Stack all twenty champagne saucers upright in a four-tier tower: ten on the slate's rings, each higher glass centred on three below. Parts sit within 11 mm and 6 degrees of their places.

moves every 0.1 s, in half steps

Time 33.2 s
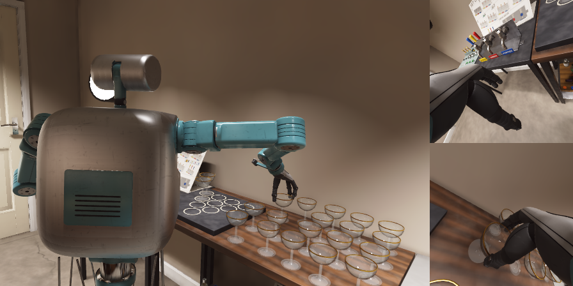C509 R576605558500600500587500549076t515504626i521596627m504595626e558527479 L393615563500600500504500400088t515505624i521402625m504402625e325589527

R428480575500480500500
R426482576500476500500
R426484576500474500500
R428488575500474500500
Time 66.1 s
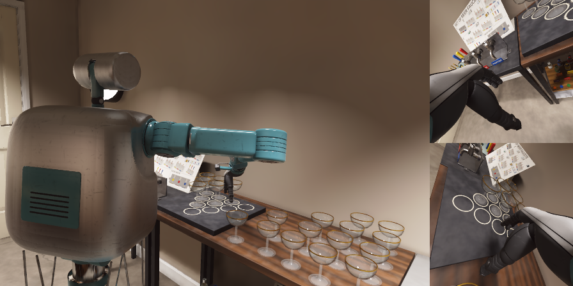C509 R519602548500600500491500600096t516491624i521602625m504603625e539533457 L395615566500600500478500403088t515505624i521402625m504402625e320588548

R524512399500526500500
R521514408498522501500
R518510419498516501500
R514508439498510501500
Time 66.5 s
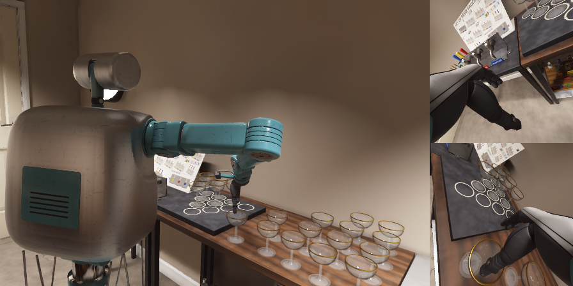C509 R524605528500600500507500600096t516491624i521602625m504603625e531525439 L395615566500600500478500403088t515505624i521402625m504402625e320588548

R511506462
R506504483499500498500
R502502495
hold
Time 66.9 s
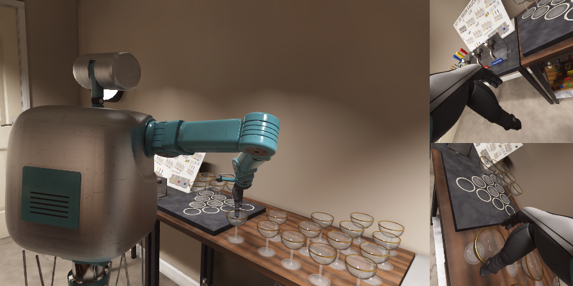C509 R526605523500600500509500600096t516491624i521602625m504603625e528523435 L395615566500600500478500403088t515505624i521402625m504402625e320588548

hold
R497510499t499501500i500499500m500499500
R496520497t499504501m500497500
R496526497i500498500m500496500
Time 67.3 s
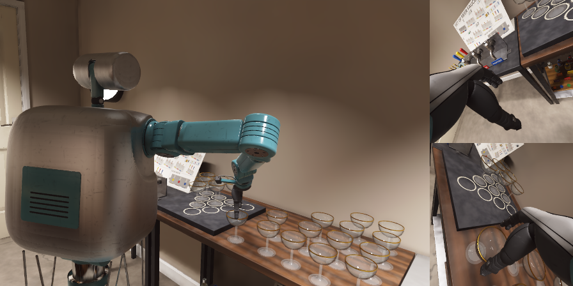C509 R525607523500600500509500600095t515491624i521600626m504603625e529524436 L395615566500600500478500403088t515505624i521402625m504402625e320588548

R499526498t500506500i500498499m500494500
R500520500t500510500i500499499m500490500
R500512500t500503500i500507498m501500500
Rt500507502i500502500m500500501
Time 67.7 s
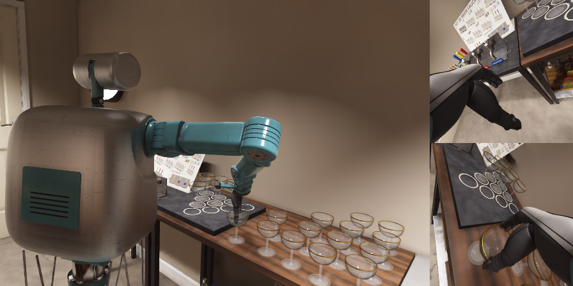C509 R525611523500600500509500600081t515499624i521595627m504594625e530526437 L395615566500600500478500403088t515505624i521402625m504402625e320588548

Rt501516502i500494501m500498500
Rt501524502i500487502m500493500
hold
Rt500522499i500485501m500492499
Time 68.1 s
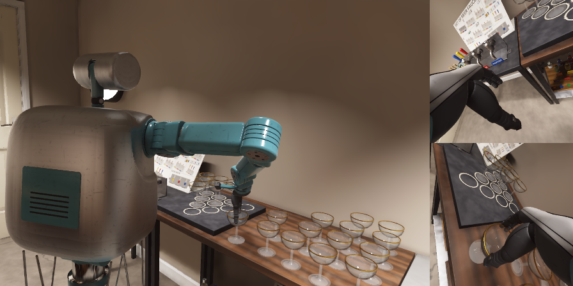C509 R525612523500600500509500600076t515504626i521596627m504595626e530526437 L395615566500600500478500403088t515505624i521402625m504402625e320588548

hold
hold
R499490503t501521499i499488501m500492500
R499476507500502500500
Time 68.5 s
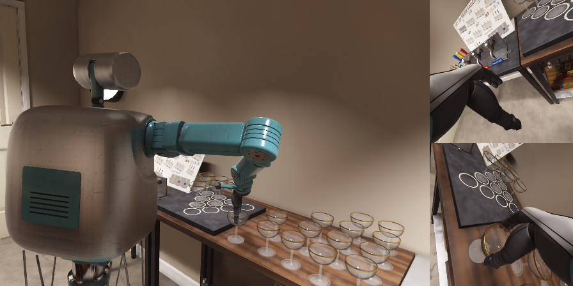C509 R525611523500600500509500600074t515505626i521593627m504594625e530526437 L395615566500600500478500403088t515505624i521402625m504402625e320588548

R498464522500508500500
R497458539500514500500
R494462559500524500500
R493472573500532500500
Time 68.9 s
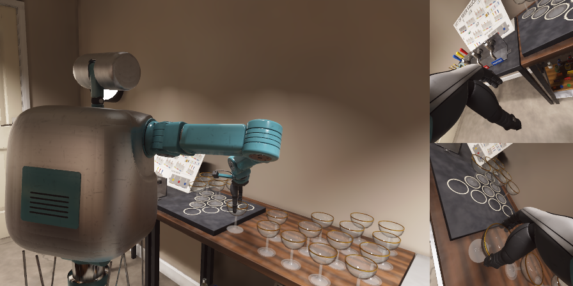C509 R524603530500600500519500598074t515505626i521594627m504594625e532528440 L395615566500600500478500403088t515505624i521402625m504402625e320588548

R490480577500538500500
R488484573502538499500
R485486568502538499500
R481490564500538500500
